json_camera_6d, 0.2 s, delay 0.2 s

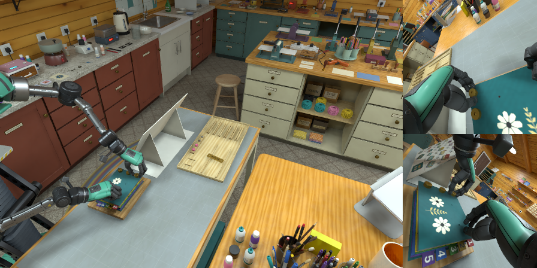R -368 267 1109, 35 58 73, 76 -64 14, 2, tips 15 39 125, 23 56 126, 6 56 126, -10 40 66, -21 39 60. L -303 188 1217, -1 78 63, -99 -9 10, 17, tips 15 -29 124, 24 -61 125, 6 -60 124, -10 -43 56, -22 -41 51. Base. Camera 977, 1 -79 -61
{"right": {"position": [-0.368, 0.267, 1.109], "rotation": [-0.549, -0.504, 0.666, 0.757, -0.638, 0.141], "gripper": 0.002, "thumb": [0.015, 0.039, 0.125], "index": [0.023, 0.056, 0.126], "middle": [0.006, 0.056, 0.126], "ring": [-0.010, 0.040, 0.066], "little": [-0.021, 0.039, 0.060]}, "left": {"position": [-0.303, 0.188, 1.217], "rotation": [-0.137, 0.619, -0.773, -0.990, -0.093, 0.102], "gripper": 0.017, "thumb": [0.015, -0.029, 0.124], "index": [0.024, -0.061, 0.125], "middle": [0.006, -0.060, 0.124], "ring": [-0.010, -0.043, 0.056], "little": [-0.022, -0.041, 0.051]}, "base": [0.000, 0.000, 0.000]}

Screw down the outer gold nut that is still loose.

{"right": {"position": [-0.368, 0.275, 1.113], "rotation": [-0.548, -0.504, 0.667, 0.761, -0.631, 0.149], "gripper": 0.016, "thumb": [0.014, 0.025, 0.127], "index": [0.023, 0.055, 0.125], "middle": [0.006, 0.055, 0.126], "ring": [-0.010, 0.041, 0.066], "little": [-0.021, 0.039, 0.060]}, "left": {"position": [-0.300, 0.188, 1.216], "rotation": [0.690, 0.455, -0.563, -0.724, 0.423, -0.545], "gripper": 0.000, "thumb": [0.016, -0.041, 0.121], "index": [0.023, -0.056, 0.124], "middle": [0.006, -0.058, 0.123], "ring": [-0.010, -0.040, 0.061], "little": [-0.021, -0.039, 0.056]}, "base": [0.000, 0.000, 0.000]}
